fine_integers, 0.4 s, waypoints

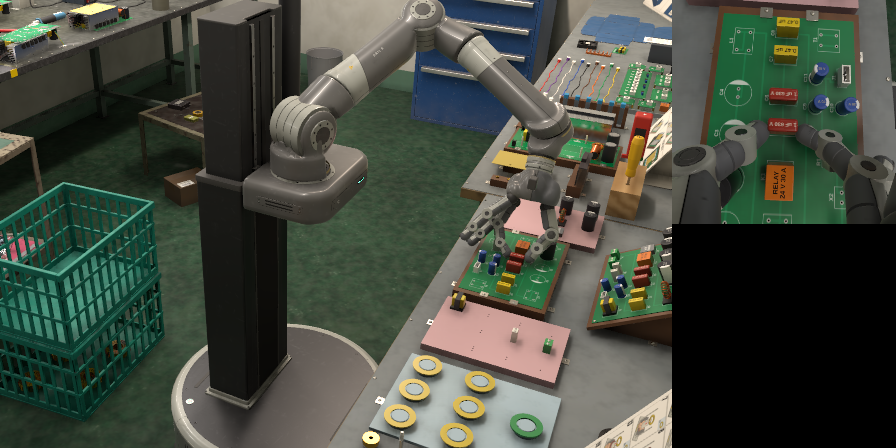R 566 35 49, 1 -54 -84, -100 -2 0, 26, tips 0 -27 177, 30 114 165, 0 22 178, -30 107 171. Base. Camera 777 -1396 881, -36 79 -49, 90 43 3
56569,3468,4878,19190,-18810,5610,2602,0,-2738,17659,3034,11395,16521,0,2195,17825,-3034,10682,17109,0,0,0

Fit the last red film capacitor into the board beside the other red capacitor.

56576,3465,4894,19192,-18812,5609,2982,0,-2976,17673,3034,11414,16507,0,2428,17832,-3034,10784,17057,0,0,0
